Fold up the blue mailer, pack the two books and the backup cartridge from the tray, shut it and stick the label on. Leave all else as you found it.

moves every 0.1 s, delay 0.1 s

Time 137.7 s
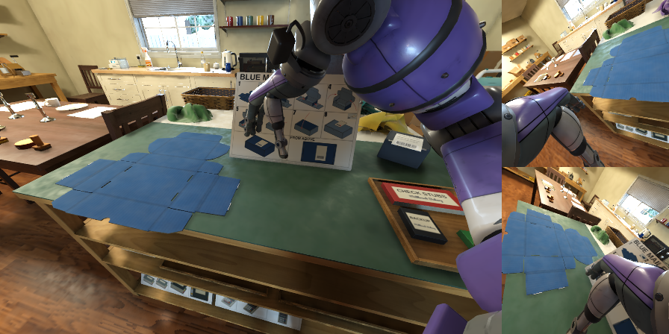C535 R510539332500600500447500585096t515488623i521606624m504606625r487607622e591526314 L398551282500600500554500416096t515512623i521394624m504394625r488393622e388539199 E467535

hold
R500499500 L500499500
R500495500e498499501 L500495500e501499502
R500490499e497496501 L500490500e502496503
R500486499e497491501 L500485500e502492503
R500482500e497488500 L500482499e502489503
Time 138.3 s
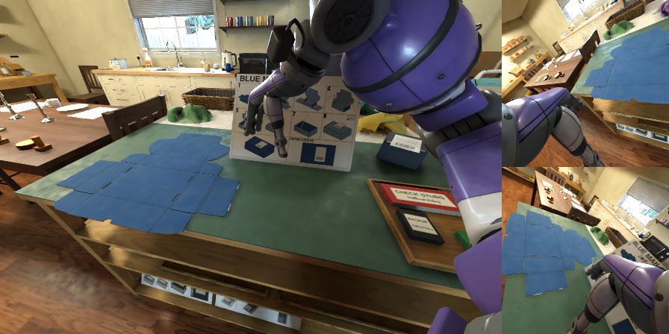C535 R510539332500600500447500585096t515488623i521606624m504606625r487607622e589527315 L398550282500600500554500416096t515512623i521394624m504394625r488393622e389540201 E467535

R500477500e496486501 L500478500e503486504
R500474500e495483501 L500474500e503483505
R500475500501500500500e497482500 L500474500e503481503
R500477500e498481499 L500477500e503481502
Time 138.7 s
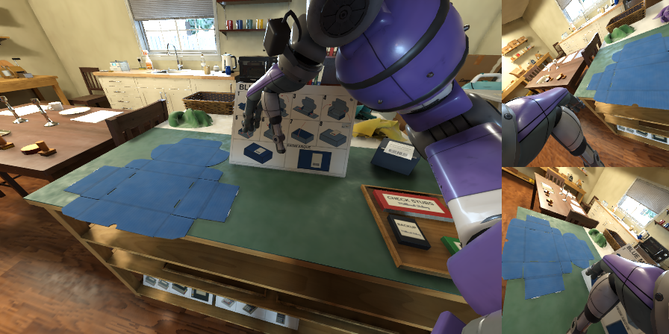C535 R509537334500600500446500584096t515488623i521606624m504606625r487607622e586528317 L397548284500600500554500416096t515512623i521394624m504394625r488393622e389541204 E467535

R500477500e498480499 L500477500e503481501
R500477500e498480499 L500477500501500501500e502480501
R500481500e499483499 L500481500e502483500
R500481500e499484499 L500481500500500500500e502484502
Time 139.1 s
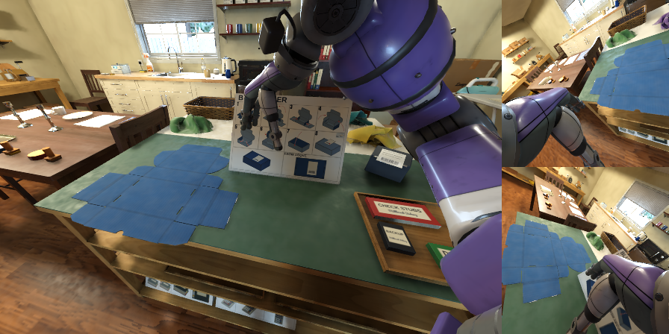C535 R508536336500600501447499585096t515488623i521606624m504606625r487607622e584528318 L396547286499600501554501416096t515512623i521394624m504394625r488393622e389542206 E467535

R500480500e498483499 L500480500e502483502
R500480500e498483499 L501480500e502482502
R500482500e500484499 L500482500e502483500
R500481500e500483498 L500481500e502483500
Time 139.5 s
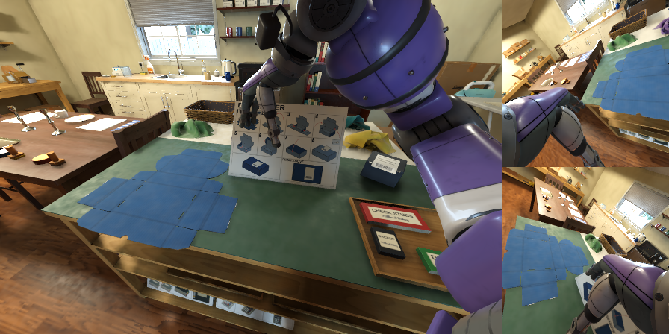C535 R507535337500600501446499584096t515488623i521606624m504606625r487607622e583529319 L395547287500600501554501416096t515512623i521394624m504394625r488393622e389542209 E467535

R500479500e499481498 L500479500e503482501
R500477500e500479498 L500477500e503480501
R500476500e500478497 L500475500e503477500
R500477499e501478497 L500477500e503478499
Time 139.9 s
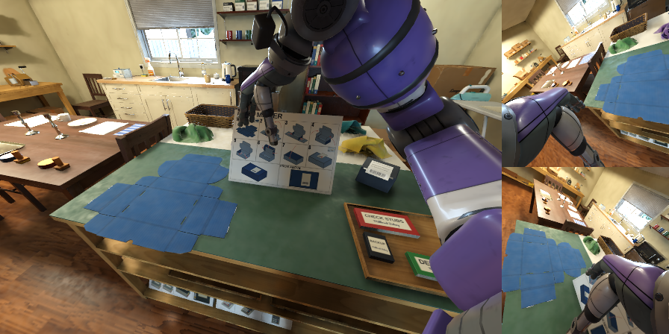C535 R506536339500600501446499584096t515488623i521606624m504606625r487607622e581529321 L394547289500600501554501416096t515512623i521394624m504394625r488393622e389543211 E467535

R500476500501500501500e501477496 L500476500501500501500e503477498
R500477500e502478496 L500478500e503478498
R501481500e501480496 L500480500e504480498
R501479499e501478496 L501479500e505479499
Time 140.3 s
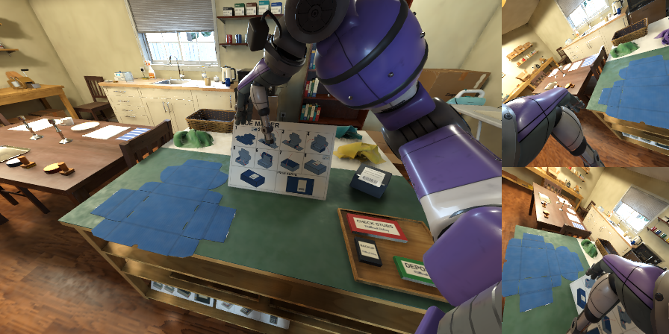C535 R504536342499600502446498584096t515488623i521606624m504606625r487607622e580530322 L392547292499600501554502416096t515512623i521394624m504394625r488393622e388544213 E467535

R500478500e501476495 L501478500e505478498
R500479500e501477495 L500479499e505478497
R500480500e501478494 L500480499e506479497
R500479500e501477493 L500480500e507479498
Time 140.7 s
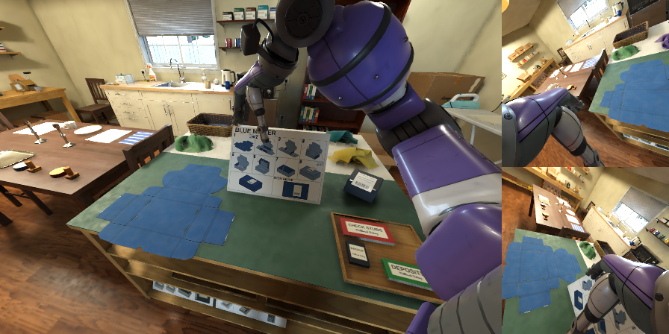C535 R502537345499600502447498584096t515488623i521606624m504606625r487607622e578531323 L389548295499600501554502416096t515512623i521394624m504394625r488393622e388545216 E467535

R500481500500500500500e502477492 L500481501e508479497
R500487500e503480491 L500487501e509482496
R499492501499500500500e503484491 L499492501499500499500e509486496
Re501491495 L499498501e507493498
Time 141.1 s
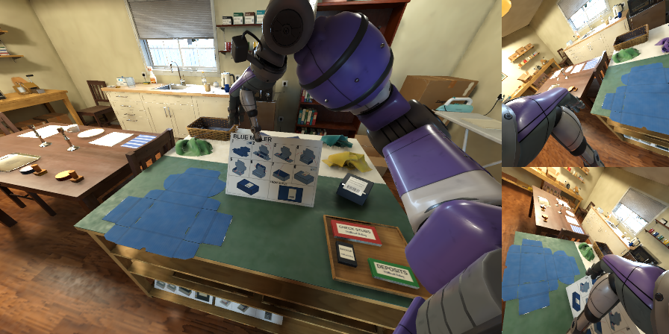C535 R498540351499600501446498584096t515488623i521606624m504606625r487607622e575532326 L386552301499600501554501416096t515512623i521394624m504394625r488393622e388547220 E467535

R499502502499500499500 L500503501e503501501
L500503500499500500500
hold
hold
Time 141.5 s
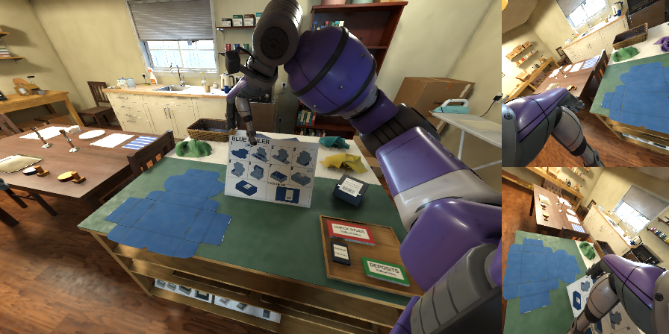C535 R497543353501600500446501584096t515488623i521606624m504606625r487607622e574534327 L385555303500600499553499415096t515512623i521394624m504394625r488393622e388550222 E467535

hold
R500499499
R498500498499500501500
R495502496497500503500
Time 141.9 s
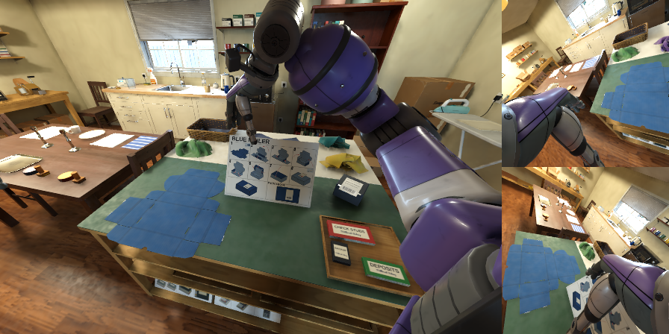C535 R497543353500600500447500584096t515488623i521606624m504606625r487607622e574534327 L385554303500600500553500416096t515512623i521394624m504394625r488393622e388550222 E467535

R492505493494500505500
R488508489490500507500
R484509484486500510500
R481510479482500513500
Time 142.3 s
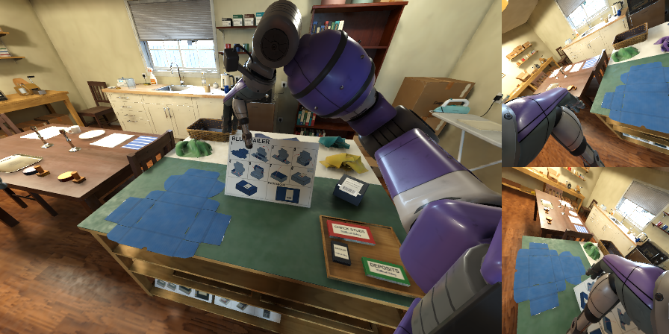C535 R491546348490598486446507584096t515488623i521606624m504606625r487607622e574537327 L385554303500600500554500416096t515512623i521394624m504394625r488393622e388550222 E467535

R479509475478501515500
R478507473474503516500e503511498 L500499500
R476504469468504517500e503512497
R476498467463505518500
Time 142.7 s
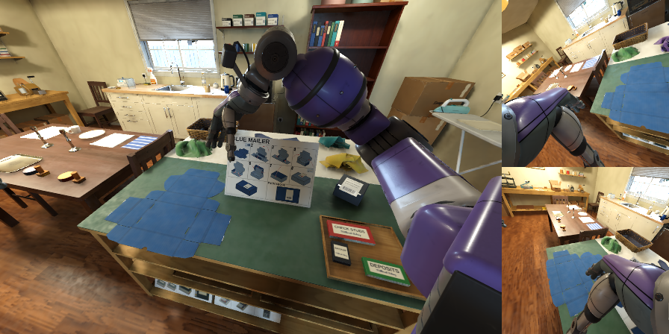C535 R482549337471586457446522581096t515488623i521606624m504606625r487607622e574542326 L385554303500600500554500416096t515512623i521394624m504394625r488393622e388549222 E467535

R477492467458507518500
R479486471453510517500
R482478478449511516500
R486472487444512515500
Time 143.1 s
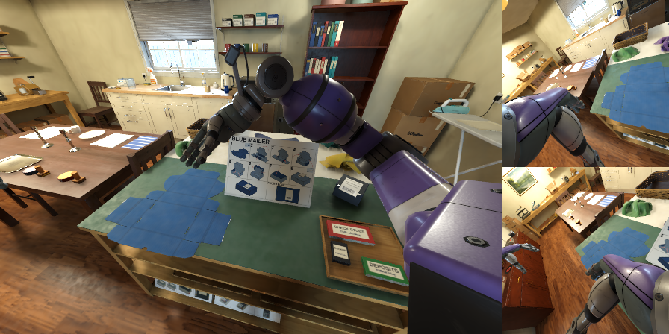C535 R471543322446535423444554563096t515488623i521606624m504606625r487607622e575551325 L385555303500600500554500416096t515512623i521394624m504394625r488393622e388550222 E467535

R490469499438513513500
R494468512434513511500e509520490
R498468524432511510500e508519490
R502470532435509511500e506519490
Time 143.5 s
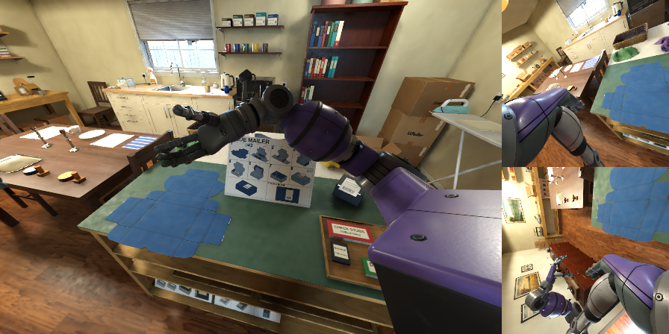C535 R467526324433455441439579510096t515488623i521606624m504606625r487607622e578559321 L385554303500600500554500416096t515512623i521394624m504394625r488393622e388550222 E467535

R505472536438506512500e503520490
R508475538441503513500e499519492
R509480538445500514500e497518493
R509488540446499514500e495519493
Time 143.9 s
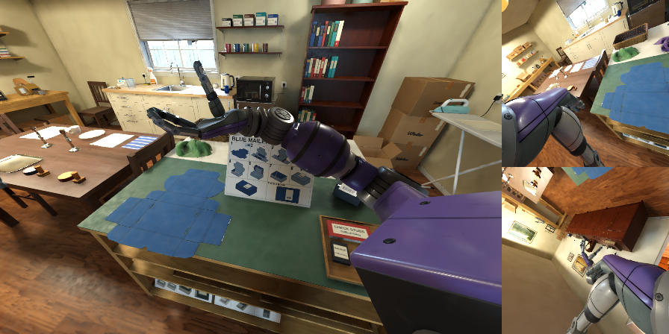C535 R470513342443418506426548453096t515488623i521606624m504606625r487607622e578567317 L385554303500600500554500416096t515512623i521394624m504394625r488393622e388550222 E467535

R509497539449498512500e494518493
R507509539448496510500e494519492
R504520536447494509500e494519491
R501529530449493507500e495518491
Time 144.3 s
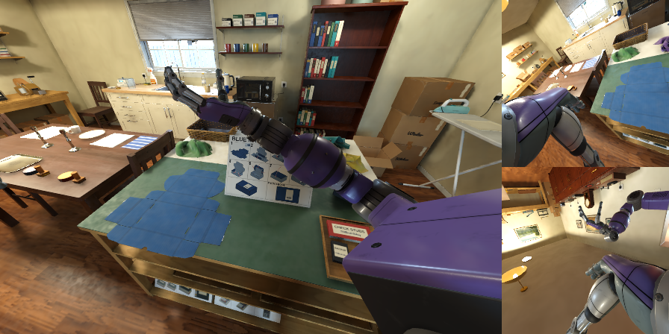C535 R474515361454438563425489435096t515488623i521606624m504606625r487607622e576574314 L385554303500600500554500416096t515512623i521394624m504394625r488393622e388549222 E467535

R499535522451491505500e496517490
R496540514452489504500
R494543505453487504500e496516489
R492543496457487503500e496516489
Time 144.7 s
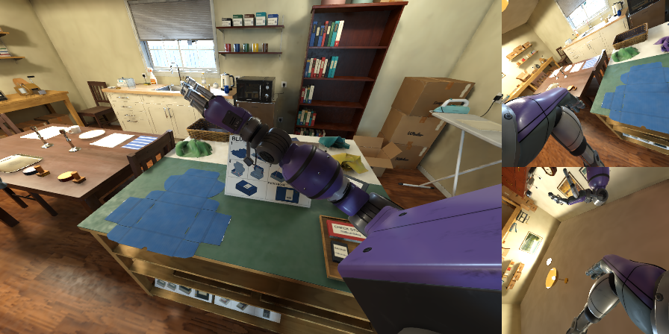C535 R473533371446489583436441451096t515488623i521606624m504606625r487607622e575580310 L385554303500600500554500416096t515512623i521394624m504394625r488393622e388549222 E467535

R491546489455484502500e496516488
R493547485456485499500e498515488
R498552484460486495500e500513488
R504556487465490490500e502511488
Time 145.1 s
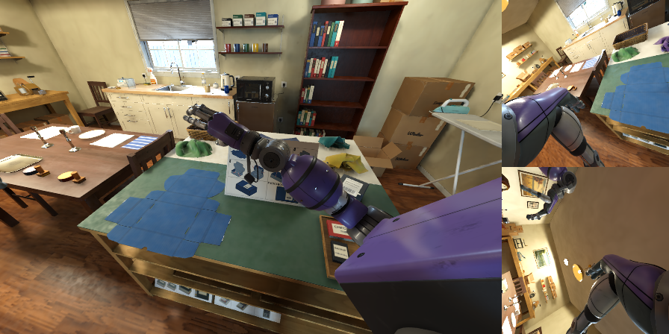C535 R469554365430537561444419485096t515488623i521606624m504606625r487607622e574587305 L385554303500600500554500416096t515512623i521394624m504394625r488393622e388550222 E467535

R511552493472493487500e504507490
R516549496478496485500e505504491
R518546497482498485500e505503492
R519541497484499487500e505503493
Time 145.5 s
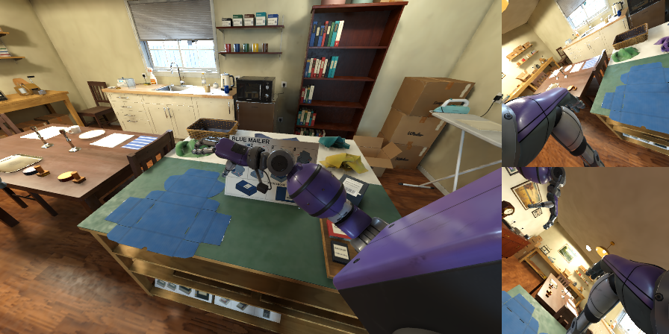C535 R474578361436568534430429509096t515488623i521606624m504606625r487607622e576589301 L385554303500600500554500416096t515512623i521394624m504394625r488393622e388549222 E467535

R518535496486499488500e504502495
R516528496489499490500e504501496
R514521497491499492500e503501497
R511517497493499493500e502501498
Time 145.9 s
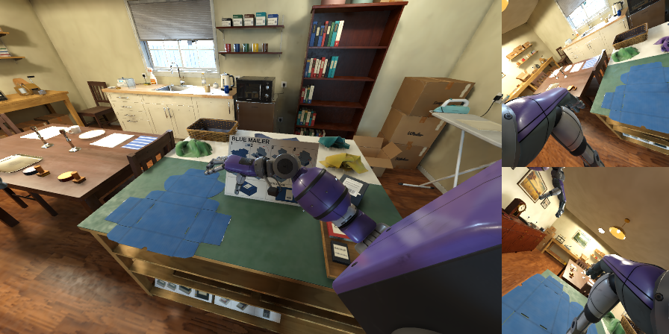C535 R482592359447583519420444521096t515488623i521606624m504606625r487607622e578590299 L385554303500600500554500416096t515512623i521394624m504394625r488393622e388550222 E467535

R507511497495500495500e501501499
R504505499
hold
hold
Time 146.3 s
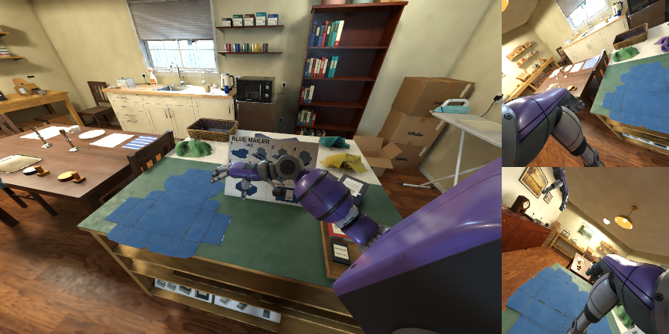C535 R485596357452587514417450524096t515488623i521606624m504606625r487607622e578590298 L385554303500600500554500416096t515512623i521394624m504394625r488393622e388549222 E467535

hold
L503512499504505501500
L506524498509511502500
L507529497510514502500
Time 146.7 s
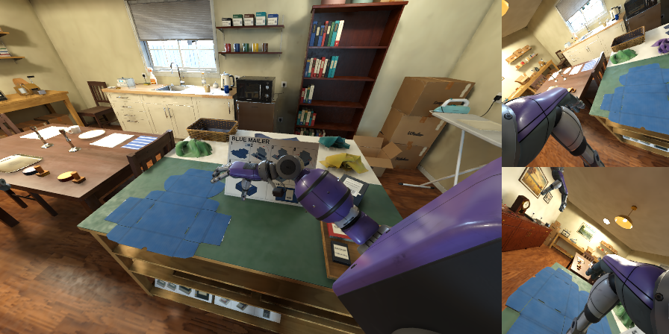C535 R485596357452587514417450524096t515488623i521606624m504606625r487607622e578590298 L386559303499600506547506412096t515512623i521394624m504394625r488393622e388553216 E467535

L508528496511514502500
L508527497511514502500
L508528498510514502500
L507529498510514501500
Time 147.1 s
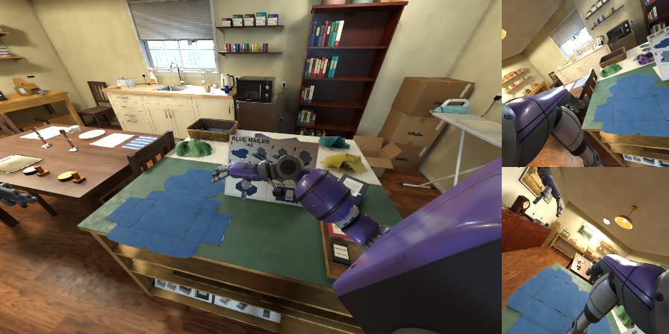C535 R485596357452586514417450524096t515488623i521606624m504606625r487607622e578590298 L389571302498598521528521406096t515512623i521394624m504394625r488393622e389561202 E467535

L507529497510514501500
L507529497510514502500
L507528498510514502500
L507528498510513502500
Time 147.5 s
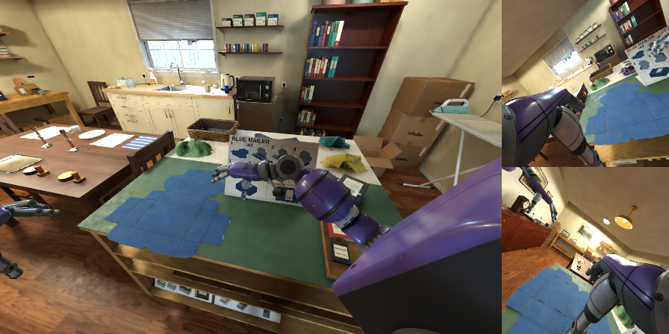C535 R485596357452586514417450524096t515488623i521606624m504606625r487607622e578590298 L392583302502594535507535407096t515512623i521394624m504394625r488393622e392565190 E467535

L506528498511513502500
L507529497511514501500
L505527497510513501500
L503517499506508501500
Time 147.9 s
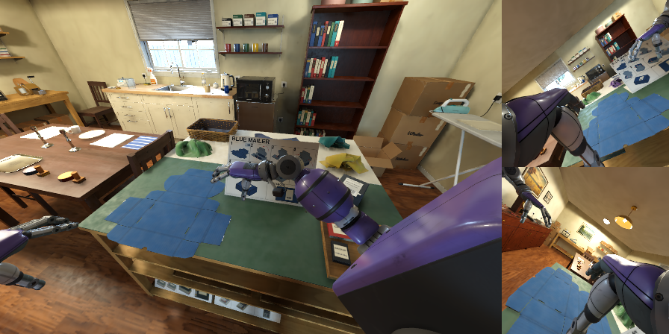C535 R485596357452587514417450524096t515488623i521606624m504606625r487607622e578590298 L395594301508587548488549414096t515512623i521394624m504394625r488393622e394568184 E467535

L501506500502503501500
hold
hold
hold
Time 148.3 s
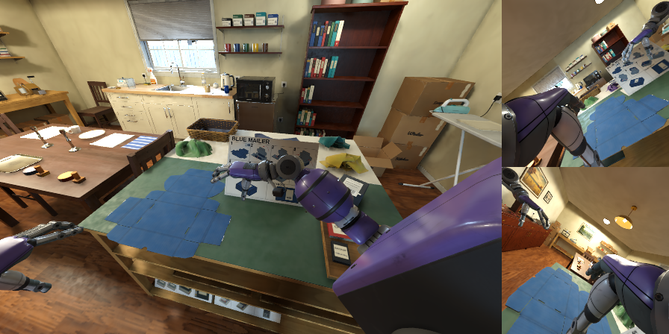C535 R485596357452587514417450524096t515488623i521606624m504606625r487607622e578590298 L396596301508586550486551415096t515512623i521394624m504394625r488393622e395569184 E467535

L500500501e504509502
Le511521504
Le515528505
Le517529507
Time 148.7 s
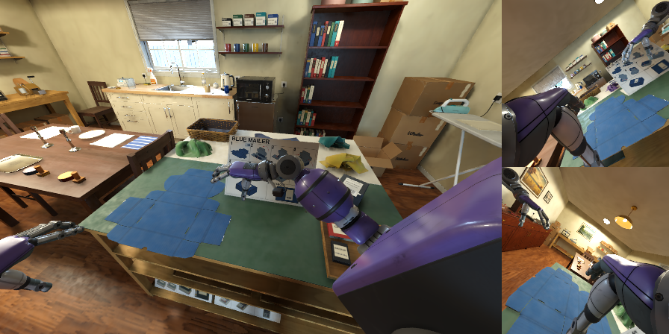C535 R485596357452587514417450524096t515488623i521606624m504606625r487607622e578590298 L396596301508586550485551415096t515512623i521394624m504394625r488393622e399576185 E467535

Le519530510
Le521530513
Le519525513
hold
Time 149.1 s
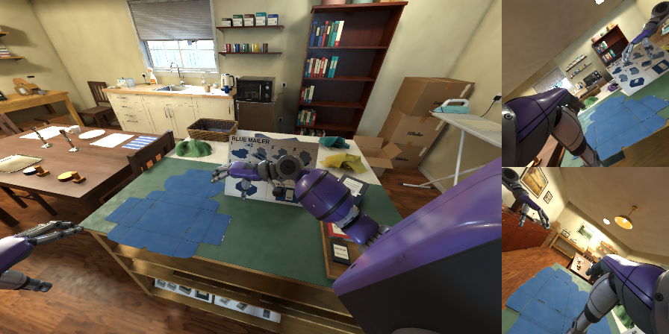C535 R485596357452587514417450524096t515488623i521606624m504606625r487607622e578590298 L396596301509586550486550415096t515512623i521394624m504394625r488393622e407588190 E467535

hold
hold
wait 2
B501501499
B502504496
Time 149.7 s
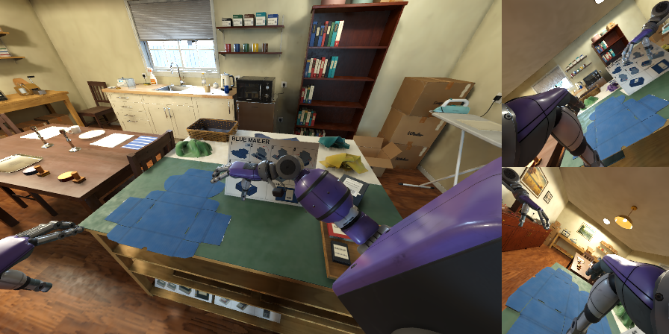C535 R485596357452587514417450524096t515488623i521606624m504606625r487607622e578590298 L396596301508586550485550415096t515512623i521394624m504394625r488393622e407589191 E467535

B504507492
B507511489
B509513487
B510516483
